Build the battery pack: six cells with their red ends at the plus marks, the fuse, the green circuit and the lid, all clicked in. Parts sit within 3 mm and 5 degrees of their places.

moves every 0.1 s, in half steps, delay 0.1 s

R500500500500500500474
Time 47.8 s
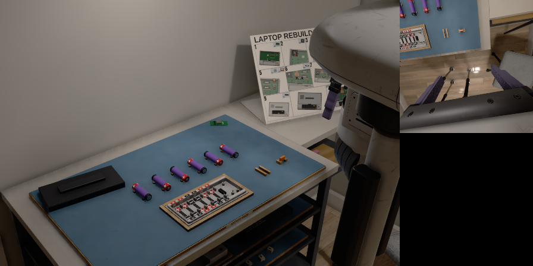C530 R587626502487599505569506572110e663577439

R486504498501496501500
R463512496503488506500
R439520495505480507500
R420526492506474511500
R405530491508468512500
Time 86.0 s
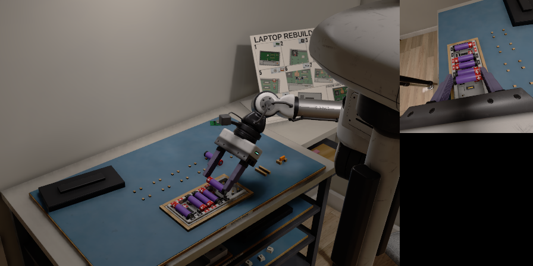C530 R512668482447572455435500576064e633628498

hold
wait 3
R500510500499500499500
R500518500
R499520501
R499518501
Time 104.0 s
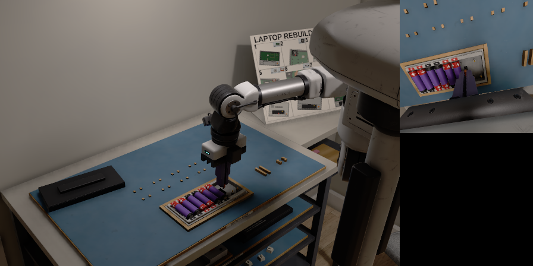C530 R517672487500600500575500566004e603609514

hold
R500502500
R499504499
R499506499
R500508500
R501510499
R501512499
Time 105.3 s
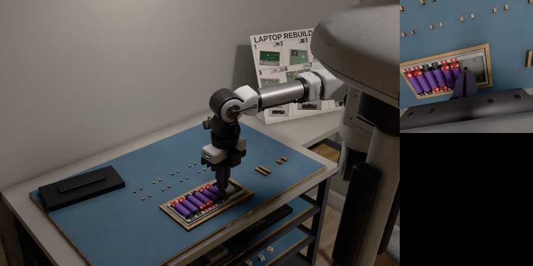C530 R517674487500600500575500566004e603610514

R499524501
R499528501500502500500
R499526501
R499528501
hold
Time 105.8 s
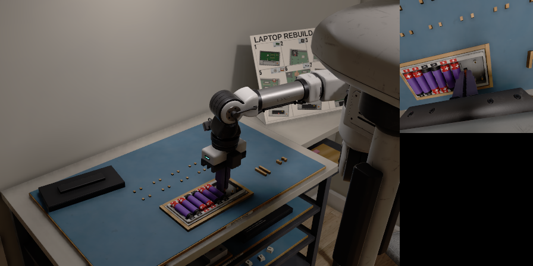C530 R517675487500600500575500566004e603611514

hold
R499516501
R499506501500500500510
R500504500500500500505
R500502500
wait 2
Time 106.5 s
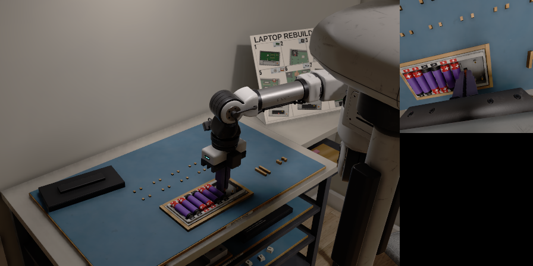C530 R517675487500600500575500566008e603611514

hold
hold
hold
hold
R497486500
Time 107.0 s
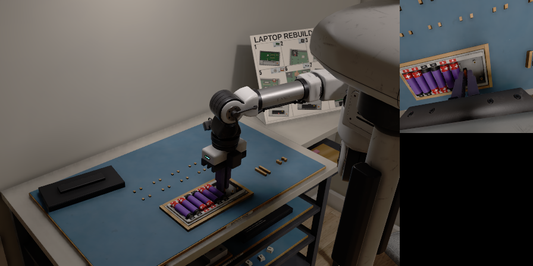C530 R517675487500600500575500566007e603610514

R498470509500494500521
R500466541500470500500
R500476576500444500500
R501490599500428500500e525504493
R501498605501420499500e513508495
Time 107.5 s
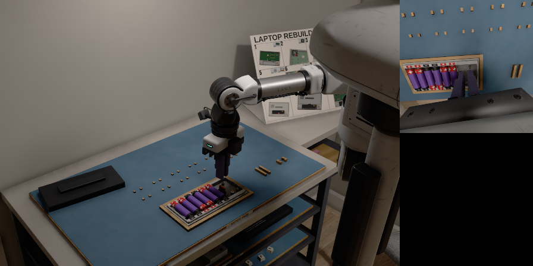C530 R517669495500600500559500581014e606607513

R501502608501418499500
R501502608500420500500
R501500608500420500500
R500504606501418499500
R499504608503418500500
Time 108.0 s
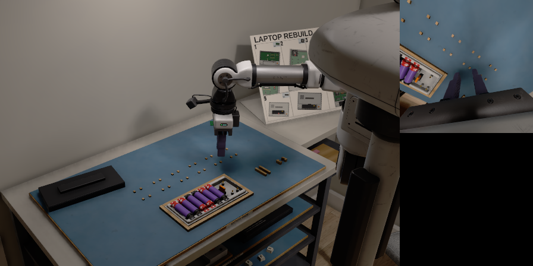C530 R517669524500600499490501600028e607609513

R500504606501420501500
R500504606500420500500
R500504606501418499500
R498504605503418500500
R498504605501420501500
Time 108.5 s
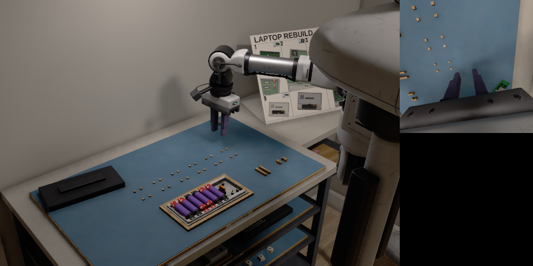C530 R517670553500600499425501566028e599610515

R500506603500420500500
R500506598500424500500
R500506576503440500500
R499504551503460500500
R498502526503478500500
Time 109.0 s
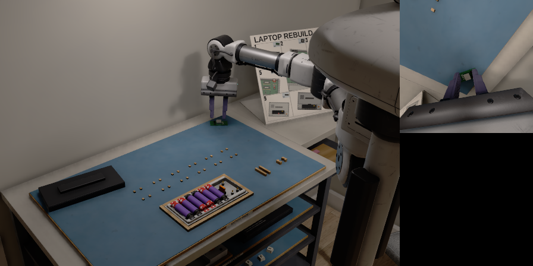C530 R517671579500600499400500505028e583611517

R498500509
hold
R499500501500500500500
hold
R500500500
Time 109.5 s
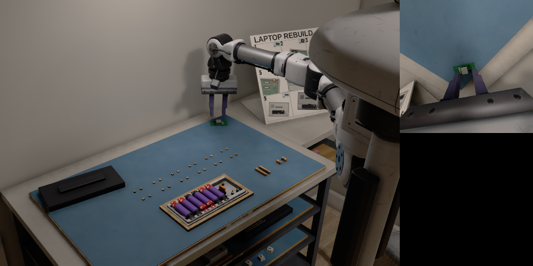C530 R517671582500600500400500495028e580612517

hold
hold
hold
R504512501
R510524501
R507530501
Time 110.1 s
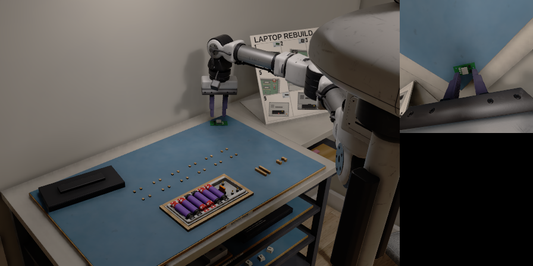C530 R517672583500600500400500495028e580612517

R503528500
R500522500
R501514501
hold
hold
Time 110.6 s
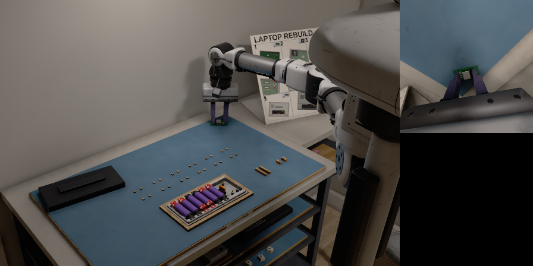C530 R518678583500600500400500495028e581615517

R500500500500500500480
hold
hold
hold
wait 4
R500484500
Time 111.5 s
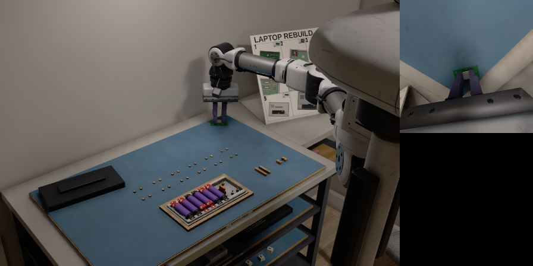C530 R518678583500600500400500495015e581615517

R500464494
R502450472500508500500
R502452445500516500500
R502470418500522500500
R502492401500528500500
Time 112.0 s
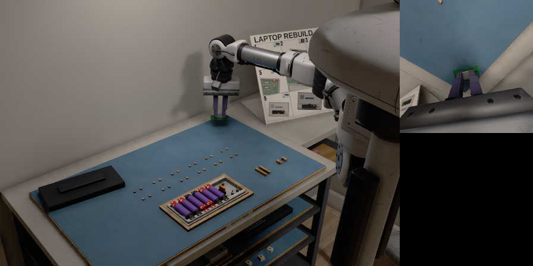C530 R518669577500600501400500501015e587610517

R503504394497530500500
R504504392497530500500
R504504392497530500500
R504504392500532500500
R501506392500532500500
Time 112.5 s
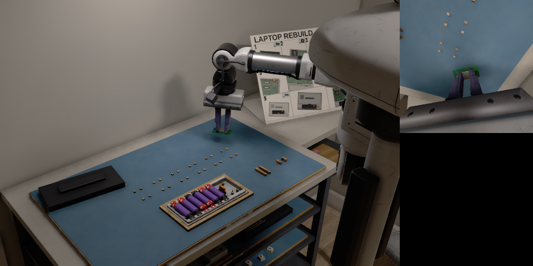C530 R519669549500600500404500527015e603609514

R501506392497530500500
R501506392497530500500
R501506392499530501500e520504494
R504506392500530500500e515506495
R503506394499530499500
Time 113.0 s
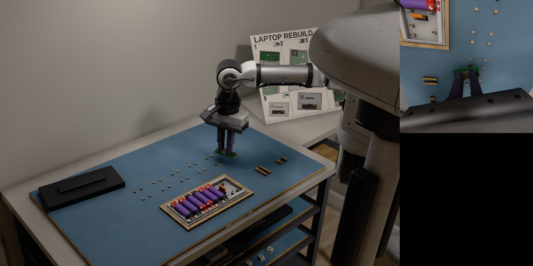C530 R520670520500600501415499553015e611608512

R503504397497530500500
R502504404499528501500
R503504423500522500500
R501502446499514499500
R499502472497508500500
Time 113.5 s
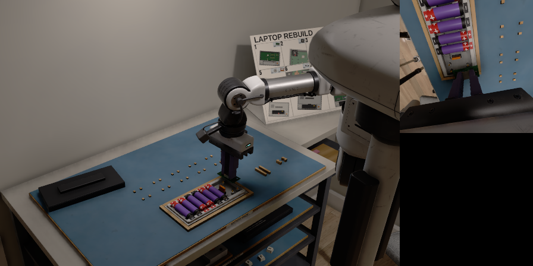C530 R521671494500600501431499573015e610607512

hold
R500500500
R500500500
hold
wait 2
R500506500
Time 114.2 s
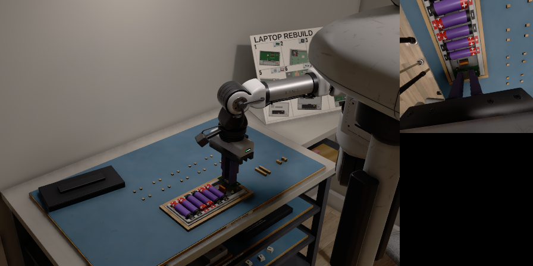C530 R521671491500600500434500575015e609607512

R501512499501502499500
R501514499
R500512500
R500514500
R500514500
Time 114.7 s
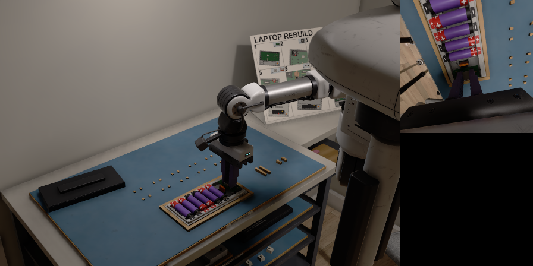C530 R521674491501600500435500576015e609608512

hold
R499506499
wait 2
R500514500
R500522500
R500528500
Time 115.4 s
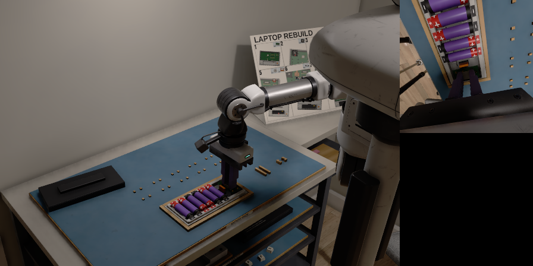C530 R522675491500600501435500576015e609609512

R499532499
hold
hold
R499518499
R499506499497500500510
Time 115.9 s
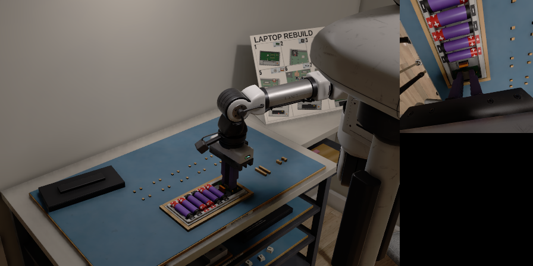C530 R522676491500600501435499576015e609609512

R499504499497500500509
hold
R499504499
hold
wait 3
R499486499
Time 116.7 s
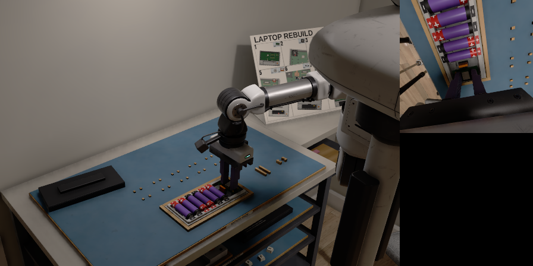C530 R522675491500600500435500576024e609609512

R493468499499500501526
R469454498495502506500
R438454497489502512500
R409472498487502518500
R394492497485504522500
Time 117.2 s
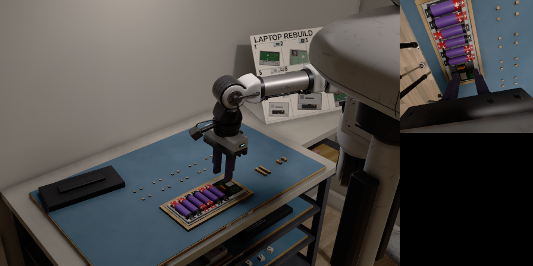C530 R515667490496600496435500576040e605607513

R389500496484506523500
R387500496484506523500
R387502496484504523500e438548508
R388502497484504523500e436550504
R388500497484504523500
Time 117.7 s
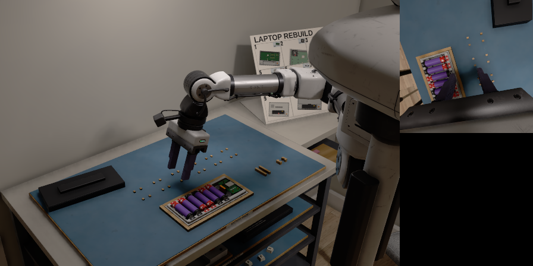C530 R485666489476596483439499579050e588616517

R388500497484504523500
R388500497484506523500
R387500499484506523500
R387498499484506523500
R388500497484506523500
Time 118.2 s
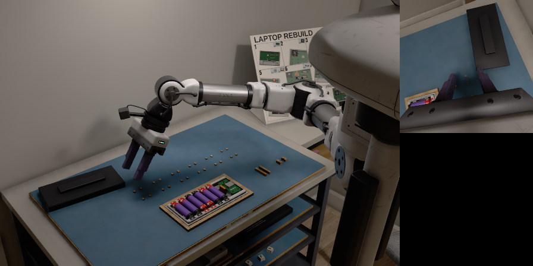C530 R455666488457585470442499582050e570627516

R391500497484506523500
R397498500485504522500
R421498500489504517500
R446500499493504513500
R472500501496502507500
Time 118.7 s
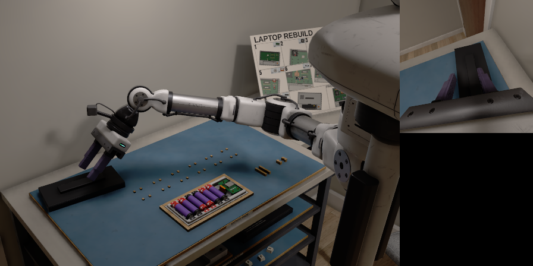C530 R428665488441571462446501584050e553635511

hold
hold
hold
hold
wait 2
R499514501
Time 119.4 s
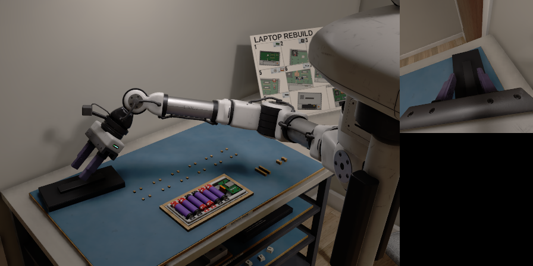C530 R425665488439569461446500584050e551636510

R496528502
R496534502
R499532501
R500524500
R500514500
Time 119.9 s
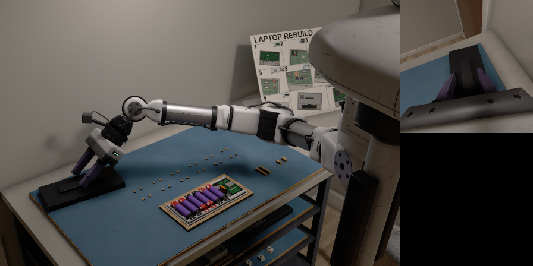C530 R424672488439569461446500584050e550639509

hold
hold
R500502500500500500466
hold
hold
hold
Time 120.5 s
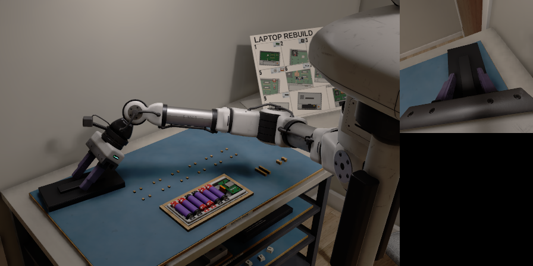C530 R424673488439569461446500584044e551640508

hold
hold
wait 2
R500480500
R506460500500500500500
R531446499501498501500
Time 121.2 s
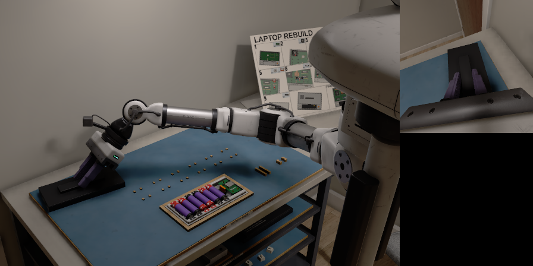C530 R424672488439569461446500584027e551639509

R564448499500496500500
R592468498500496500500
R607490496500494500500
R614502494500492500500
R616504493499492499500e605530499
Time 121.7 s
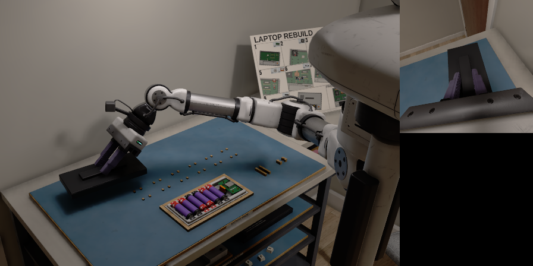C530 R442663488439569460444499583027e567637513

R617504494499492499500
R616504495500492500500
R617504494500492500500
R616504493500492500500
R614504494499492499500
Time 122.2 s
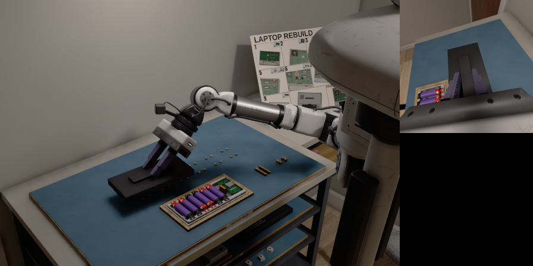C530 R473663486442568456439499579027e595644511

R610504496499492499500
R589504495
R561502496500496500500
R531502499
hold
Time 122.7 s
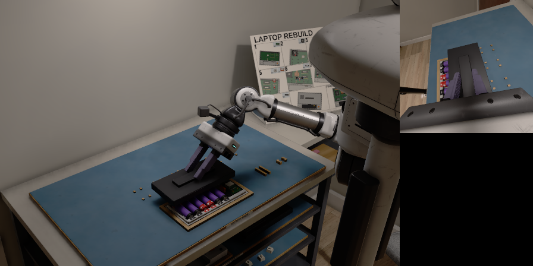C530 R498664485444568453435500576027e618648502

hold
R500500500
hold
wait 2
R515502481
R528504464499500499500
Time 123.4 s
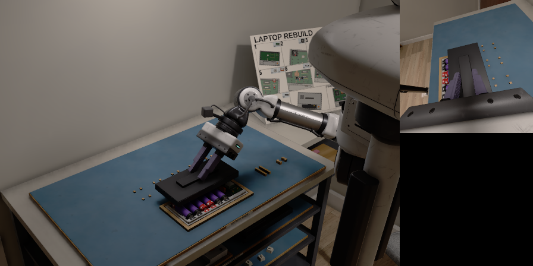C530 R499664484445568452435500576027e619648501

R531508461
R524510468
R513514482
R505518494
R500518500
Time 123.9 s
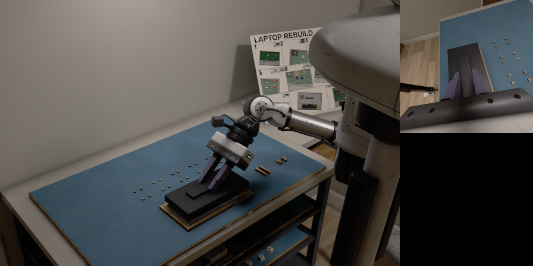C530 R506667476445568452435501576027e625650496

R499516501
R500514500
R500512500
hold
hold
